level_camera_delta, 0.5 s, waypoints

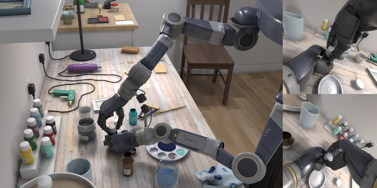R -100 677 846, 0 100 0, -94 0 -33, 24, tips 14 26 124, 24 65 125, 6 65 126, -10 43 56, -22 42 51. L -111 740 863, -53 53 66, 80 6 59, 0, tips 16 -38 121, 22 -52 122, 6 -53 122, -10 -45 58, -21 -40 54. Camera 768, 1 53 85, 100 -2 0

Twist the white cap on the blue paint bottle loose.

R500501501500500500512t499493500i500507500m500508500r500499500l500500500 L500499499500500500500t506459474i496521489m499516489r500501500l500499497
